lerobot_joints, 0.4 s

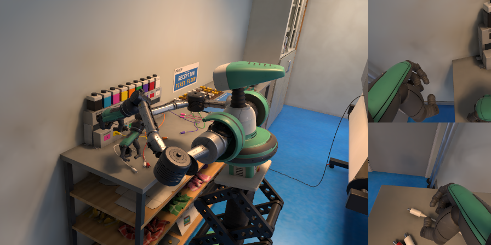R joints 95 -1 -94 69 110 -48 -1, 446 236 41, -36 13 -93, 37 93 -1, 13, tips 17 27 107, 18 66 108, 6 44 74, -10 40 66, -21 39 60. L joints 114 89 -82 128 67 -77 67, 489 339 224, 24 -11 -96, -89 -41 -17, 13, tips 17 -27 107, 17 -67 108, 6 -44 74, -10 -40 66, -21 -39 60. Torso joints 207. Base. Camera -269 1195 756, 40 -83 -39, -88 -47 9
{"right_j1.pos": 95.2, "right_j2.pos": -0.8, "right_j3.pos": -93.7, "right_j4.pos": 68.6, "right_j5.pos": 110.0, "right_j6.pos": -48.5, "right_j7.pos": -0.8, "right_grip.pos": 13, "right_thumb_x.pos": 17.1, "right_thumb_y.pos": 27.3, "right_thumb_z.pos": 106.7, "right_index_x.pos": 17.7, "right_index_y.pos": 66.3, "right_index_z.pos": 107.8, "right_middle_x.pos": 6.4, "right_middle_y.pos": 43.6, "right_middle_z.pos": 73.9, "right_ring_x.pos": -9.8, "right_ring_y.pos": 39.9, "right_ring_z.pos": 65.8, "right_little_x.pos": -21.0, "right_little_y.pos": 39.4, "right_little_z.pos": 59.8, "left_j1.pos": 114.2, "left_j2.pos": 89.2, "left_j3.pos": -81.8, "left_j4.pos": 127.7, "left_j5.pos": 66.7, "left_j6.pos": -76.8, "left_j7.pos": 67.2, "left_grip.pos": 13, "left_thumb_x.pos": 17.2, "left_thumb_y.pos": -27.5, "left_thumb_z.pos": 106.6, "left_index_x.pos": 17.2, "left_index_y.pos": -67.0, "left_index_z.pos": 107.8, "left_middle_x.pos": 5.9, "left_middle_y.pos": -43.6, "left_middle_z.pos": 73.6, "left_ring_x.pos": -9.7, "left_ring_y.pos": -39.9, "left_ring_z.pos": 66.0, "left_little_x.pos": -21.5, "left_little_y.pos": -38.8, "left_little_z.pos": 59.6, "t1.pos": 207.4, "forward.pos": 0.0, "left.pos": 0.0, "turn_left.pos": 0.0}

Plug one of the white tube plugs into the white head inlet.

{"right_j1.pos": 94.5, "right_j2.pos": -0.8, "right_j3.pos": -94.2, "right_j4.pos": 69.0, "right_j5.pos": 109.2, "right_j6.pos": -47.5, "right_j7.pos": -0.4, "right_grip.pos": 13, "right_thumb_x.pos": 17.4, "right_thumb_y.pos": 27.3, "right_thumb_z.pos": 106.5, "right_index_x.pos": 17.7, "right_index_y.pos": 66.7, "right_index_z.pos": 107.5, "right_middle_x.pos": 6.4, "right_middle_y.pos": 43.7, "right_middle_z.pos": 73.7, "right_ring_x.pos": -9.8, "right_ring_y.pos": 39.9, "right_ring_z.pos": 65.7, "right_little_x.pos": -21.6, "right_little_y.pos": 39.4, "right_little_z.pos": 59.3, "left_j1.pos": 114.2, "left_j2.pos": 89.2, "left_j3.pos": -81.9, "left_j4.pos": 127.7, "left_j5.pos": 66.7, "left_j6.pos": -76.8, "left_j7.pos": 67.2, "left_grip.pos": 14, "left_thumb_x.pos": 17.0, "left_thumb_y.pos": -27.0, "left_thumb_z.pos": 106.4, "left_index_x.pos": 17.4, "left_index_y.pos": -67.2, "left_index_z.pos": 107.4, "left_middle_x.pos": 5.8, "left_middle_y.pos": -43.7, "left_middle_z.pos": 73.9, "left_ring_x.pos": -9.8, "left_ring_y.pos": -40.2, "left_ring_z.pos": 65.4, "left_little_x.pos": -20.9, "left_little_y.pos": -39.0, "left_little_z.pos": 59.0, "t1.pos": 207.6, "forward.pos": 0.1, "left.pos": 0.0, "turn_left.pos": 0.0}
